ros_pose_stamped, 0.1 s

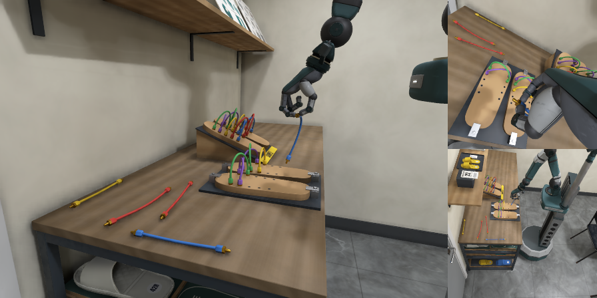R 406 77 211, -20 16 -97, 97 -11 -22, 1, tips 18 34 106, 19 57 108, 7 45 63. Base. Camera 219 822 307, 48 -84 -25, -87 -50 1
pose: {position: {x: 0.4056, y: 0.0768, z: 0.2108}, orientation: {x: -0.743, y: -0.656, z: 0.023, w: 0.128}}
gripper: {position: 0.0013}
thumb: {thumb_x: 0.0179, thumb_y: 0.0344, thumb_z: 0.1060}
index: {index_x: 0.0190, index_y: 0.0567, index_z: 0.1079}
middle: {middle_x: 0.0066, middle_y: 0.0446, middle_z: 0.0630}
base: {forward: 0.0000, left: 0.0000, turn_left: 0.000}

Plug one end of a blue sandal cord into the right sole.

pose: {position: {x: 0.4115, y: 0.1011, z: 0.1832}, orientation: {x: -0.745, y: -0.655, z: -0.015, w: 0.128}}
gripper: {position: 0.0000}
thumb: {thumb_x: 0.0179, thumb_y: 0.0369, thumb_z: 0.1050}
index: {index_x: 0.0189, index_y: 0.0532, index_z: 0.1069}
middle: {middle_x: 0.0066, middle_y: 0.0447, middle_z: 0.0634}
base: {forward: 0.0001, left: 0.0000, turn_left: 0.000}
